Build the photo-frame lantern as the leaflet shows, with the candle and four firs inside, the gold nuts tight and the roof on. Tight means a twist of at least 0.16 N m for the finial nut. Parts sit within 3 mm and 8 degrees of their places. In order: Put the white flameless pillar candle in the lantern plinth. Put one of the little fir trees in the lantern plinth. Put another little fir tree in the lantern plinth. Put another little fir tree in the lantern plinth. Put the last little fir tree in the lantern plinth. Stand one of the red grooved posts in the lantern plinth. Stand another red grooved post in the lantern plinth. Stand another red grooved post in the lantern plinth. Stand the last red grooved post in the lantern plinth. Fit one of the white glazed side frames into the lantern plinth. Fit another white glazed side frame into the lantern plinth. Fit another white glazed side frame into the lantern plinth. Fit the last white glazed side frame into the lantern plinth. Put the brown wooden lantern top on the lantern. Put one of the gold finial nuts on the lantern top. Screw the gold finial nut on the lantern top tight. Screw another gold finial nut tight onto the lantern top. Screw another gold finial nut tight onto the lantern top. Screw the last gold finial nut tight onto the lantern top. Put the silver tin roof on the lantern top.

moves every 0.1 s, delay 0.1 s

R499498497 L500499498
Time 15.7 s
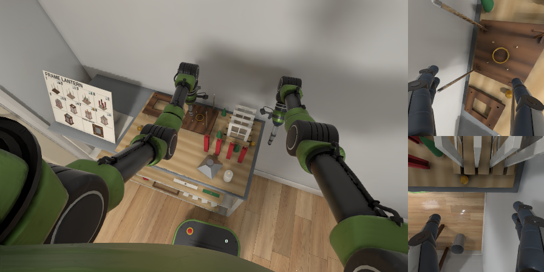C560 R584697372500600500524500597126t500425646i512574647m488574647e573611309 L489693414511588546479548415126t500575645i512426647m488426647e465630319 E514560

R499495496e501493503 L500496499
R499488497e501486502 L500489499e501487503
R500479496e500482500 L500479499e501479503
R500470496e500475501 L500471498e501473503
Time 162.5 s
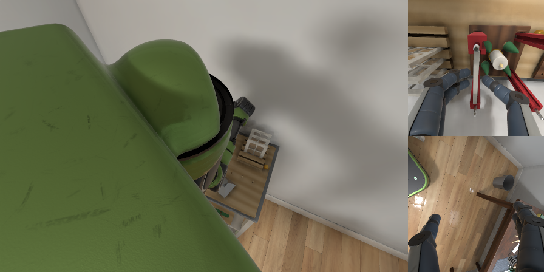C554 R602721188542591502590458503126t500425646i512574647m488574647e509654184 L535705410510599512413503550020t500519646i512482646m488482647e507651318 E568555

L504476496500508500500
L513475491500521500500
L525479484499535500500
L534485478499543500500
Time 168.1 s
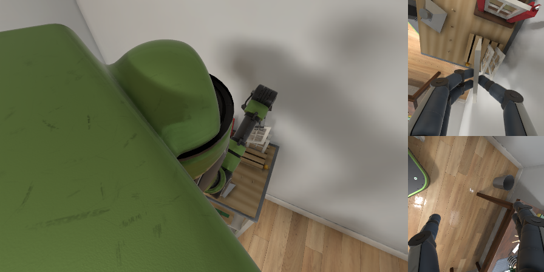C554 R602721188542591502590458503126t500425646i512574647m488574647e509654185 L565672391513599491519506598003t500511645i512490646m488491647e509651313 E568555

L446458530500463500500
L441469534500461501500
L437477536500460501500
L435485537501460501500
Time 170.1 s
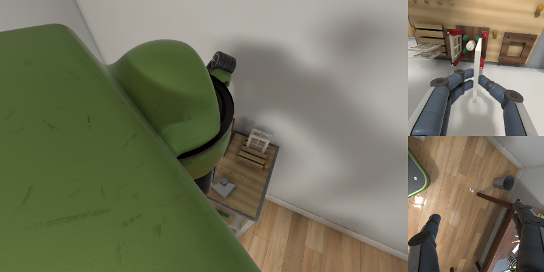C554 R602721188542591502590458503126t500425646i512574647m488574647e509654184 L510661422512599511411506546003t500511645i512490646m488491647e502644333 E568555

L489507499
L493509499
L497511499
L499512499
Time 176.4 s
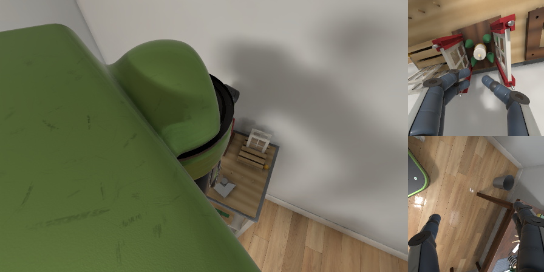C554 R603721188542591502590458503126t500425646i512574647m488574647e509654184 L526694417515599505434506575020t500519645i512481646m488482646e502650321 E568555

L567492477500528500500
L567493477500527500500
L567494477500527500500
L567496477500527499500
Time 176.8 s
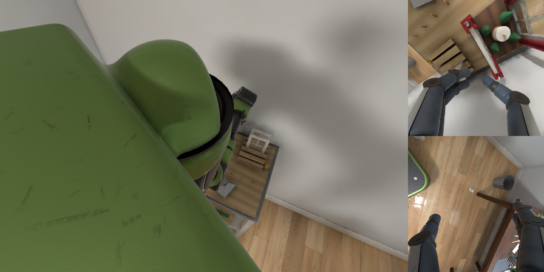C554 R602721188542591502590458503126t500425646i512574647m488574647e509654184 L547691410515599501459506591020t500519645i512481646m488482646e507650318 E568555

L568499477500528499500
L567501477500528499500
L565503478501528499500
L560503479501526500500
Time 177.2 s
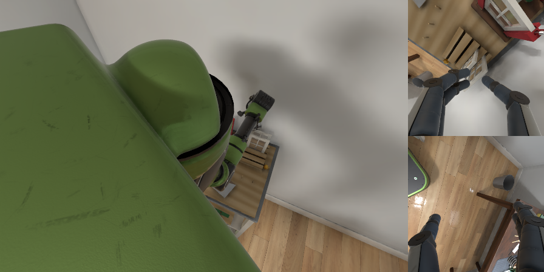C554 R602721188542591502590458503126t500425646i512574647m488574647e509654184 L568691404515599496488506599020t500519645i512481646m488482646e512649318 E568555

L553505481500525500500
L545507484500525500500
L536508487500525499500
L523507491501518499500
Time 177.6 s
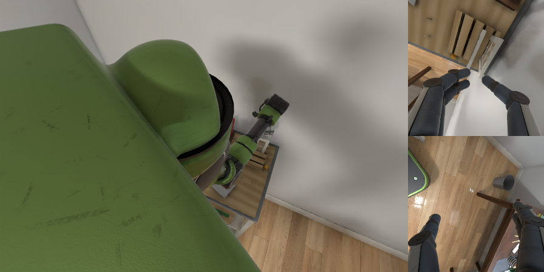C554 R602721188542591502590458503126t500425646i512574647m488574647e509654185 L585693398512599492516506599020t500519645i512481646m488482646e519647320 E568555

hold
L503501498500504499500
hold
hold
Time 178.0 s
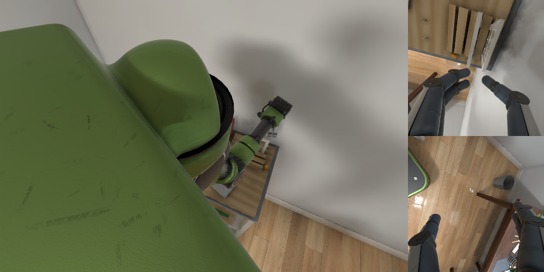C554 R602721188542591502590458503126t500425646i512574647m488574647e509654184 L590695396512599491528505596020t500519645i512481646m488482646e520646320 E568555

hold
B498502499
B492508496
B483517492
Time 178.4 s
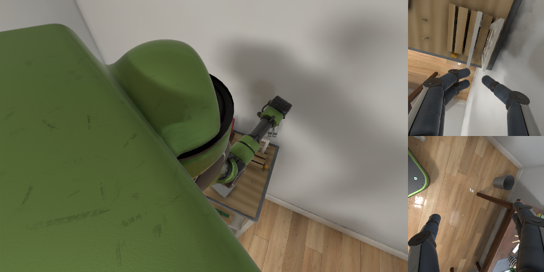C554 R602721188542591502591458503126t500425646i512574647m488574647e508654185 L589695397512599491528505596020t500519645i512481646m488482646e520646320 E568555

B474526488
B466533484
B460540481
B455545480
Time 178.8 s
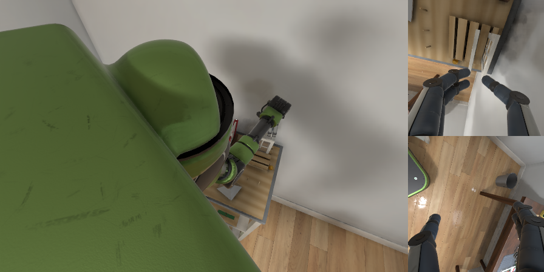C554 R601721188542591502591458503126t500425646i512574647m488574647e509653184 L588695397512599491528505596020t500519645i512481646m488482646e520646320 E568555

B452548478
B452548477
B453548478
B456545480
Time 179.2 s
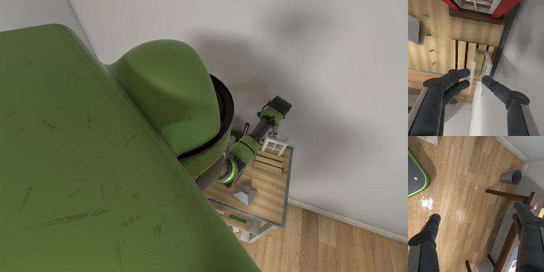C554 R603721188543590502590457503126t500425646i512574647m488574647e513654183 L590695397512599491528505596020t500519645i512481646m488482646e524646319 E568555

B460540481
B466534484
B473526488
B482518492
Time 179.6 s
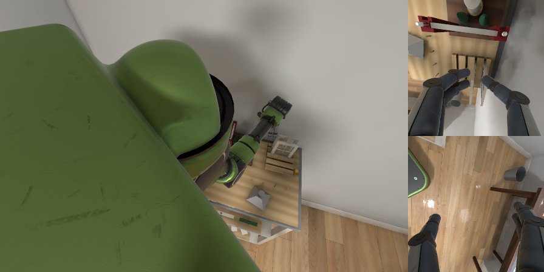C554 R603721187543590502590457503126t500425646i512574647m488574647e512654183 L591695396513599491528505596020t500519645i512481646m488482646e524646319 E568555

B491508496
hold
hold
hold
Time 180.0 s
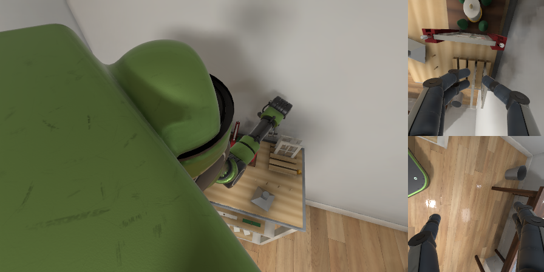C554 R603721187543590502590457503126t500425646i512574647m488574647e510654184 L590695396512599491528505596020t500519645i512481646m488482646e522646320 E568555

hold
hold
hold
hold
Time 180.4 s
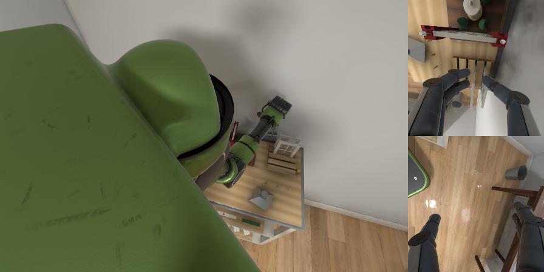C554 R602721188542591502590458503126t500425646i512574647m488574647e508654185 L589695397512599491528505596020t500519645i512481646m488482646e520646320 E568555

hold
hold
hold
hold
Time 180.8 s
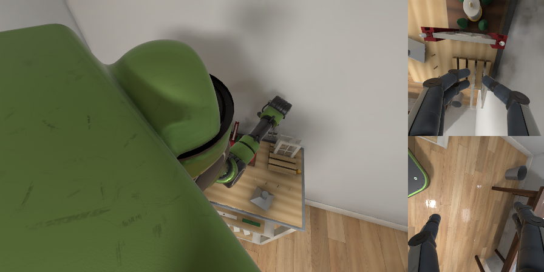C554 R602721188542591502590458503126t500425646i512574647m488574647e509654184 L590695397512599491528505596020t500519645i512481646m488482646e520646320 E568555

hold
hold
L506497497
L514496494
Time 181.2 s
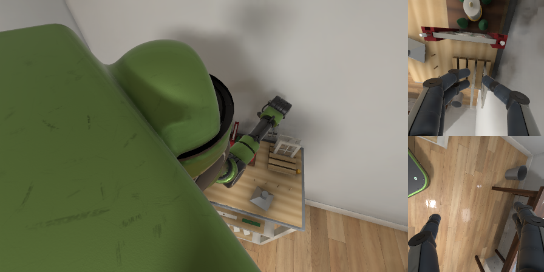C554 R602721188542591502590457503126t500425646i512574647m488574647e509654184 L590695396512599491528505596020t500519645i512481646m488482646e521646320 E568555

L525498490
L532502487
L539506485
L543508483
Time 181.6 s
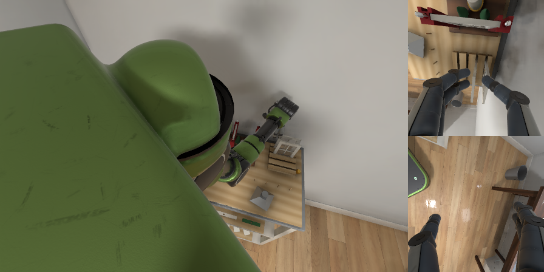C554 R602721188542591502590458503126t500425646i512574647m488574647e509654184 L597695394512599491528505596020t500519645i512481646m488482646e524645321 E568555

L543510484
L540511485
L534512487
L527512489
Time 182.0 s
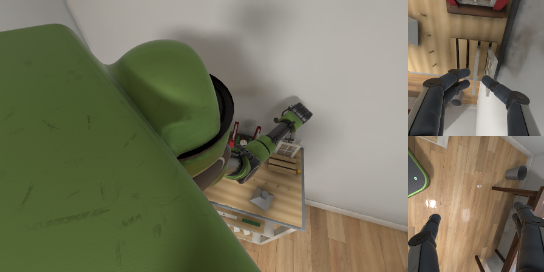C554 R602721188542591502590458503126t500425646i512574647m488574647e508654184 L610699389512599491528506596020t500519645i512481646m488482646e531641322 E568555

L516509492
hold
hold
hold
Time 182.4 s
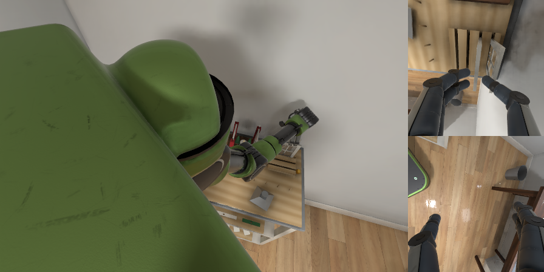C554 R602721188542591502590458503126t500425646i512574647m488574647e508654185 L616701387512599491528505596020t500519645i512481646m488482646e536638322 E568555

hold
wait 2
L499500500
hold
hold
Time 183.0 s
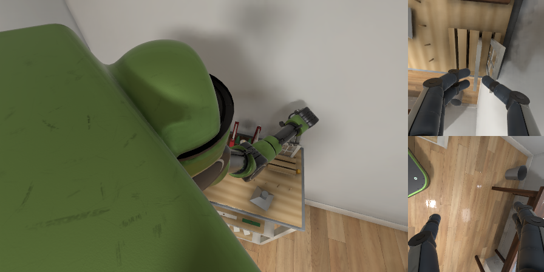C554 R602721188542591502590458503126t500425646i512574647m488574647e508654185 L616702387512599491528505596020t500519645i512481646m488482646e536638322 E568555

hold
L499505500
L499511499
L498515499
L498516498500499501500
